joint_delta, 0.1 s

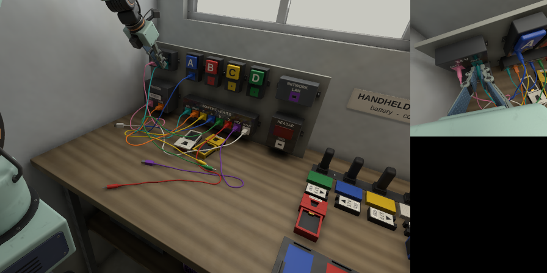R joints -44 42 -29 79 5 27 23, 725 257 1052, 63 1 -78, 2 -100 0, 11. Torso joints 365. Base. Camera -11 -394 1307, 75 42 -52, 53 -84 8

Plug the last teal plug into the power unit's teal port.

R506505503489502504498490
